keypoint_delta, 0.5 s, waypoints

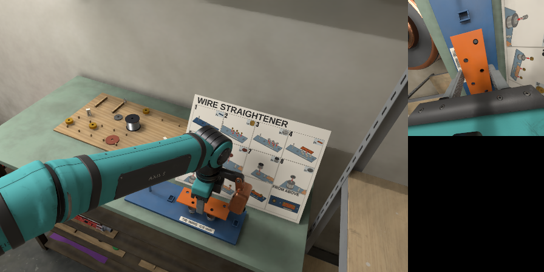R 47 695 489, 0 100 0, 37 0 93, 56. Camera 763, 4 67 74, 100 -7 0

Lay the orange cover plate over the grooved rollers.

R499514500506500508498500492
